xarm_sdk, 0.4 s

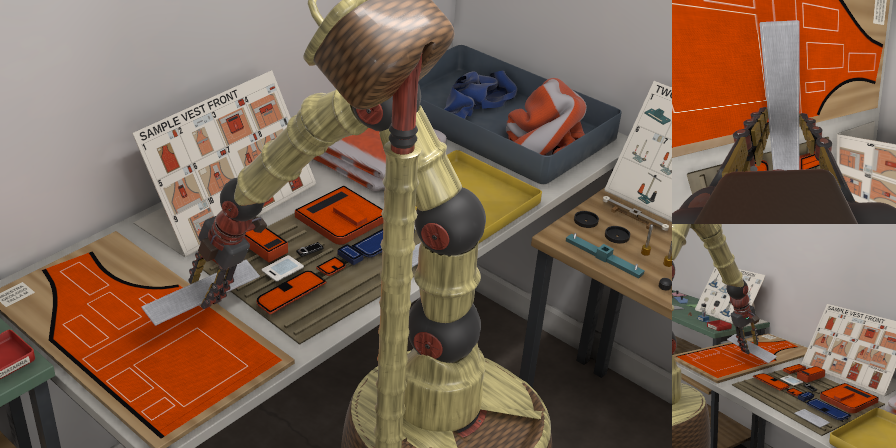R 543 148 105, 38 10 -92, 92 -1 38, 49. Base. Camera -856 1086 1450, 60 -55 -58, -68 -74 1
arm.set_servo_cartesian([542.7, 147.7, 105.2, 157.5, -5.7, 91.8])
arm.set_gripper_position(314)
base.move(0.0, 0.0, 0.0)

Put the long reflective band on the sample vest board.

arm.set_servo_cartesian([582.9, 236.9, 80.0, 174.5, -2.8, 91.9])
arm.set_gripper_position(254)
base.move(0.2, 0.1, 0.0)
